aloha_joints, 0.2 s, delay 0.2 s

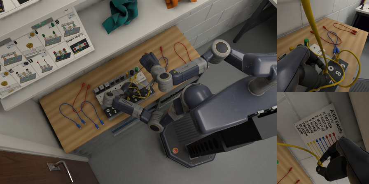R joints -56 97 -90 45 35 -98 60, 366 331 388, 44 -25 -86, 84 46 29, 2, tips 15 35 124, 16 58 125, 6 45 63, -10 43 56, -22 42 51. L joints 84 32 -40 63 70 -108 -49, 329 398 83, -27 -61 -74, -92 40 1, 1, tips 15 -35 124, 16 -58 126, 7 -45 62, -10 -43 56, -22 -41 51. Torso joints 639. Base. Camera -116 538 1444, 31 -10 -95, -30 -96 1
[1.472, 0.556, -0.704, 1.108, 1.227, -1.893, -0.863, 0.01, 0.015, -0.035, 0.124, 0.016, -0.058, 0.126, 0.007, -0.045, 0.062, -0.010, -0.043, 0.056, -0.022, -0.041, 0.051, -0.980, 1.693, -1.567, 0.786, 0.618, -1.711, 1.049, 0.02, 0.015, 0.035, 0.124, 0.016, 0.058, 0.125, 0.006, 0.045, 0.063, -0.010, 0.043, 0.056, -0.022, 0.042, 0.051, 0.639, 0.000, 0.000, 0.000]

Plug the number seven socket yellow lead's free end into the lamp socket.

[1.474, 0.543, -0.706, 1.115, 1.218, -1.889, -0.864, 0.00, 0.017, -0.053, 0.118, 0.019, -0.041, 0.119, 0.007, -0.044, 0.063, -0.011, -0.043, 0.055, -0.021, -0.041, 0.051, -0.980, 1.693, -1.567, 0.788, 0.618, -1.712, 1.049, 0.00, 0.017, 0.052, 0.119, 0.019, 0.040, 0.119, 0.006, 0.045, 0.063, -0.010, 0.043, 0.056, -0.022, 0.042, 0.051, 0.639, 0.000, 0.000, 0.000]
